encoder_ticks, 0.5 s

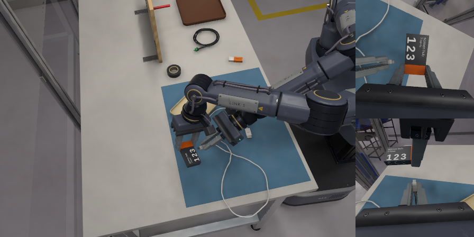R joints -66 92 -55 78 4 -18 48, 640 180 886, 85 31 -43, 34 -94 -1, 10. L joints 6 68 42 47 -79 78 -43, 708 193 935, 25 26 -93, 92 24 31, 44. Torso joints 520. Camera 721 622 1786, 0 -53 -85, -99 11 -7
1295,3093,1427,2936,2095,1848,2589,10,2120,2826,2527,2580,1149,2940,1558,44,520

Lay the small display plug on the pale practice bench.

1516,3044,1596,2710,1942,2083,2520,0,2182,2775,2566,2602,1197,2944,1283,34,520
